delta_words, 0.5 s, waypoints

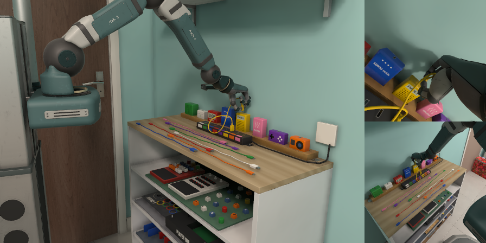R 257 263 1278, 33 94 11, 78 -34 52, 2, tips 17 34 106, 18 57 108, 7 45 63. Base. Camera 376, 0 24 97, 100 -1 0

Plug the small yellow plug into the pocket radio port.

R right 6 up 2 near 9 cw 1 tipright 1 close 2t501506498i501494497 B500500500
